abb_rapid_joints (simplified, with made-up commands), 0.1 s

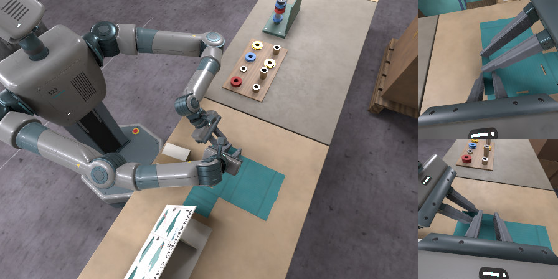R joints 79 -12 -53 35 -89 79 -62, 725 245 935, -14 70 -70, 98 19 0, 32. L joints 77 44 -77 117 -134 90 80, 693 242 899, 61 11 -78, 20 -98 1, 23. Torso joints 615. Base. Camera 962 -132 1855, -33 34 -88, 77 64 -4
T_ROB_R: MoveAbsJ [79.1,-11.7,-52.9,34.8,-89.1,79.3,-62.1], v10, fine, tool0;
T_ROB_R: g_MoveTo 32.2;
T_ROB_L: MoveAbsJ [77.5,44.4,-77.5,116.8,-134.4,90.5,80.0], v10, fine, tool0;
T_ROB_L: g_MoveTo 22.9;
Set_torso [614.6];
Set_base [0.0,0.0,0.0];

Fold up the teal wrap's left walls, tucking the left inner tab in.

T_ROB_R: MoveAbsJ [79.2,-12.1,-53.1,33.7,-89.1,79.2,-62.6], v80, fine, tool0;
T_ROB_L: MoveAbsJ [77.1,44.2,-77.8,116.2,-134.4,90.1,79.7], v40, fine, tool0;
T_ROB_L: g_MoveTo 21.0;
Set_base [0.0,0.1,0.0];
